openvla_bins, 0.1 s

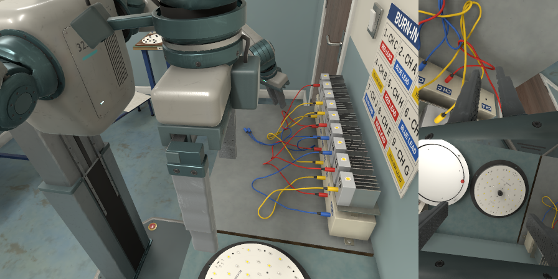R 11 58 322, 9 78 62, 21 -63 75, 128. L 279 -145 1068, 42 53 73, -59 -45 67, 25. Base. Camera 720, -9 -78 -62

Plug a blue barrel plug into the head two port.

128 128 128 128 128 128 255 111 132 137 125 101 107 50 128 128 128
